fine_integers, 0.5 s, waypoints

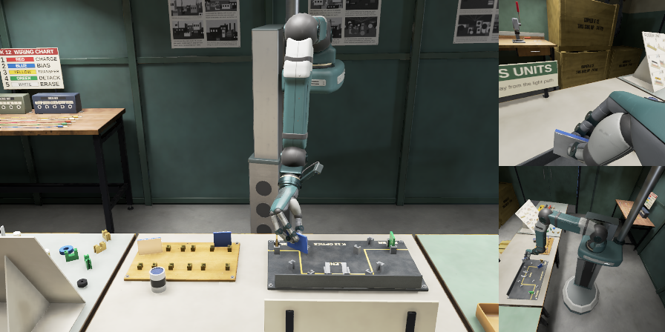R 115 -616 128, 47 -36 -80, -59 -81 1, 2, tips 15 36 124, 21 52 126, 4 53 125. Base. Camera 311 -1663 728, -27 90 -35, 96 28 -2
11505,-61588,12787,26635,-8664,8749,196,1523,3559,12400,2100,5180,12574,360,5329,12549,0,0,0

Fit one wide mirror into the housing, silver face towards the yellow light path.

11498,-61582,12789,26635,-8667,8759,0,1628,4393,12135,2041,4572,12354,382,5073,12440,1623,-9,-84
